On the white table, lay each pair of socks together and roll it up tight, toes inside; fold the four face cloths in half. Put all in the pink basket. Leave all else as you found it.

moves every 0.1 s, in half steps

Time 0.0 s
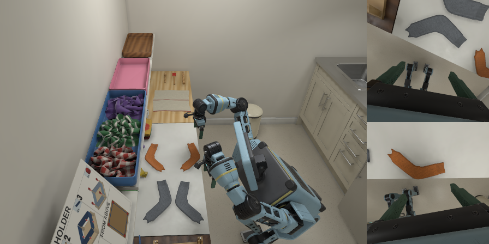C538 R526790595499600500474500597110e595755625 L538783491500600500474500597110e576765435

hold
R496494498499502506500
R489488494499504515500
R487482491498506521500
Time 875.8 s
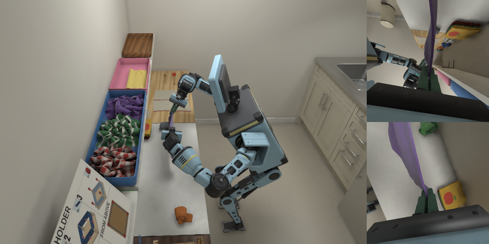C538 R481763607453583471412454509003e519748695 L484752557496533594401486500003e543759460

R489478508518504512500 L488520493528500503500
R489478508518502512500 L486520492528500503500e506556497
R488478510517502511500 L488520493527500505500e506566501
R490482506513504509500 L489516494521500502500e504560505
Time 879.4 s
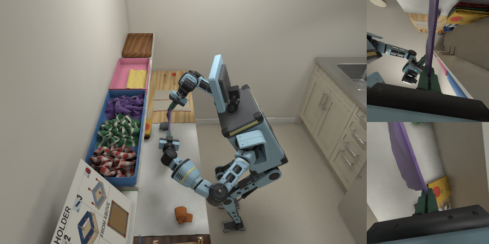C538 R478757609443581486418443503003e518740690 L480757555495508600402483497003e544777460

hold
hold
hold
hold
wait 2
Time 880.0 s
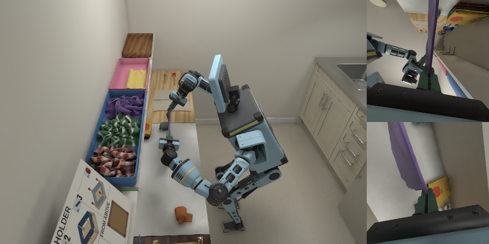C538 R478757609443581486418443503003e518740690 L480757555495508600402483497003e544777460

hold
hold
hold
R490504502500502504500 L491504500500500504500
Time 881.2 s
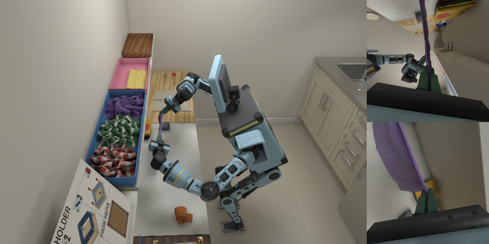C538 R462764609423563490436423506003e516746690 L465764555496506600409459498003e535784470

R460518499501502519500 L460518499505500521500
R462520498500502516500 L462520498505500521500
R469522499501502514500 L469522499503500520500
R479524500502502510500 L479526500501500514500
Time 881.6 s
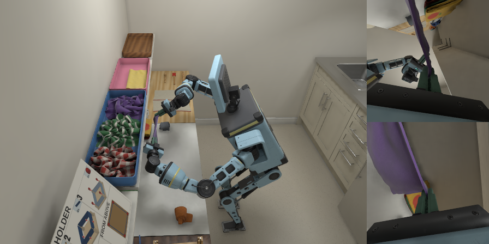C538 R454769608416553491446416506003e515750689 L457769555495502600416446497003e531788477

R491528500502500505500 L491530500499500511500
R503532499501500498500 L504534500495500504500
R513538500501500494500 L516536500493500501500
R522538501501498489500 L522538501491500500500
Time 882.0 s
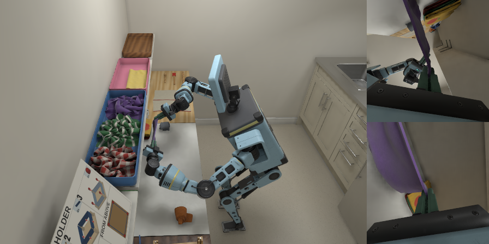C538 R454776608416554492446416505003e514754689 L457776555495504600418443499003e532791477

R527538501502498488500e502504505 L527538501489500499500e519504476
R529534502502500488500 L531536501489500499500e520500475
R531534501502500488500 L532534499488500501500
R531536501503498486500 L531536501490502502500
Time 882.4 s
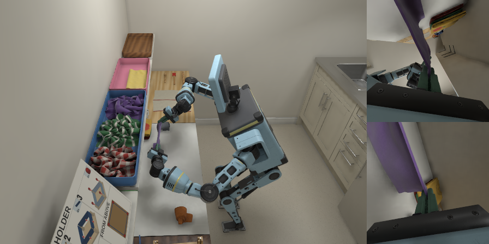C538 R461783608421561492439421503003e515755690 L464784555495512599418443503003e537792472

R530534503502498488500 L531536501489502503500
R533532502501500489500 L534534500488502505500
R533532502501500489500 L536532501486502504500
R534530500501500489500 L534530500488502505500
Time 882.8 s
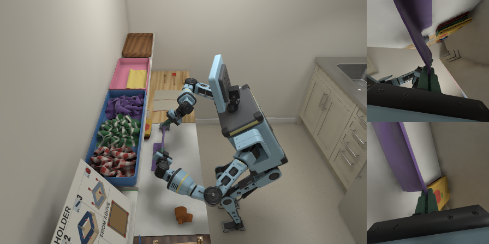C538 R468791609427568492432427502003e515758691 L471791555496521598420441509003e542793468

R533530502501500489500 L534532500488502505500
R533530502502500492500 L536532501488500505500
R533530502502500492500 L537530499488502505500
R536530501503500490500 L537530499487502507500
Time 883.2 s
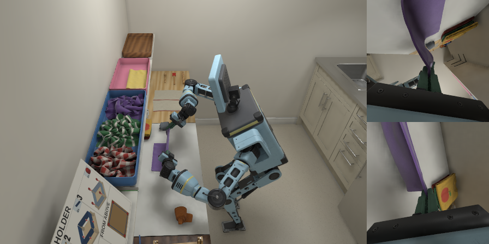C538 R475797609431572493428431501003e515760691 L478798556495529596422439515003e547793464

R536530501503500490500 L536532501486504509500
R536530501503498490500e498504499 L536530501488504510500e516490483
R533530502505500491500 L536530501488506510500
R533528502504500493500 L537528499487506511500
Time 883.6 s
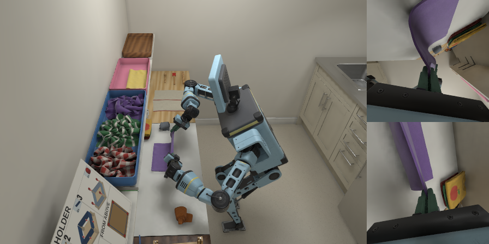C538 R482804610436577495423436499003e515762690 L486805556496538593427436523003e551792460

R536530501503500490500 L537530499487506511500
R536530501503500490500 L537530499487504511500
R536528501505500491500 L536530501487504511500
R536528501504500493500 L536530501486508513500
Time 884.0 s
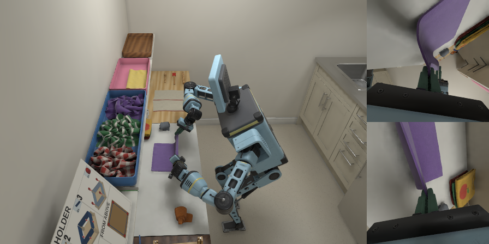C538 R490810610441581497419441497003e514765689 L494811556495546589433432532003e555791457

R535528503502500492500 L536530501485510515500
R533530502502500492500 L536530501485510515500
R533530502501500494500 L537530499485510515500
R534528500501500494500 L534528500485510515500
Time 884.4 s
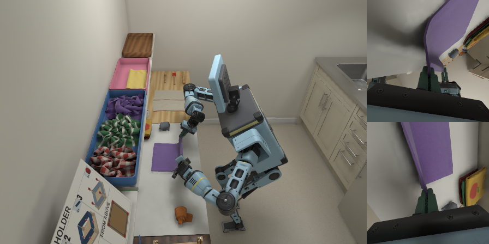C538 R497817610445584498416445497003e514769688 L502818557496555583444430544003e558790455

R535528503501500494500e499512497 L531528501485512515500
R533530502501500494500e498512499 L530526500486514517500
R531530501501500494500 L525524500489514517500
R525526500500500496500 L516518500492512514500
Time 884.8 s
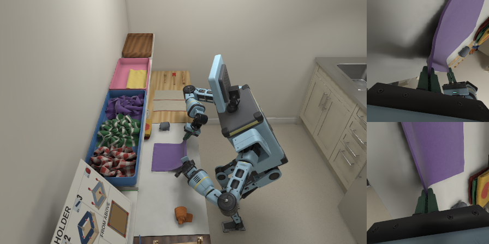C538 R505823611449586498414449496003e513772687 L508824557496563578458429556003e559790454

R516518500499500497500 L509512500494508511500
L504506500
R502502501
R500500500
hold
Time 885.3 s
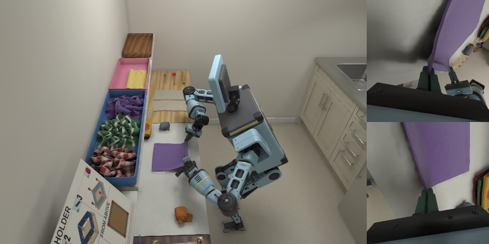C538 R507825611450587498413450497003e514774687 L509825557496565576463428559003e559790454

R500500500500500500511 L500500500500500500510
hold
hold
hold
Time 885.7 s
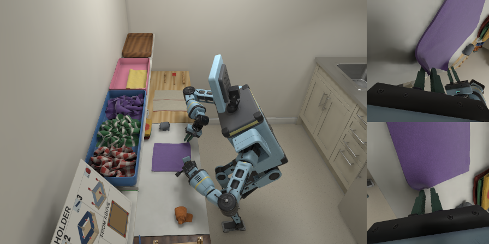C538 R507825611450587498413450496014e514774687 L509825557496565576463428559013e559790454

hold
hold
R500500500500500500506 L502496496500502500509
R499498502500498500509 L503494490501502503512
R500496509501498498500 L504490480499504506500
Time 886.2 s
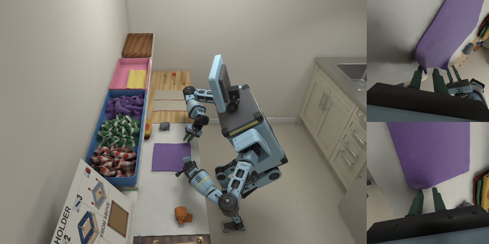C538 R507825611450587497413450496023e514774687 L510825556496564576465428559025e560790454

R501492514500500496500 L507488470498508508503
R501492519499500493500 L506486467497508510500
R501492519500500491504 L505488466494508511500
R503492520500500491500 L503488472494512511500
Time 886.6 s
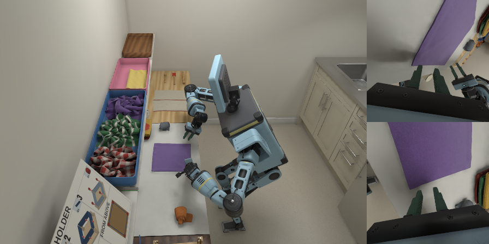C538 R507823615455589498411455496027e516772692 L511822548496567574474427564028e565786450

R501492519500500491500 L502488476496514512503
R500492521500500491500 L499490481494516515500
R499490518499500493503 L495490484492520519500
R499490515499500493500 L495490488492520519500e490486502
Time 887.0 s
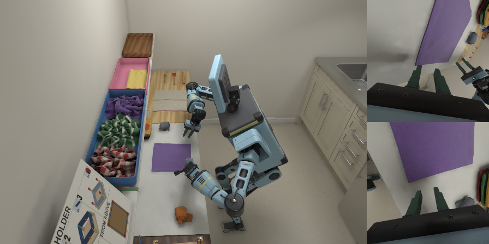C538 R507821619461592497408461496030e519770697 L511819544498570572492429569031e566784449

R497490514500500491500 L494490490493520517503
R493488512501500489500 L492490489492520519500
R490488510500500491504 L492490489492522519500
R489488508500500491500 L494490490491522518500
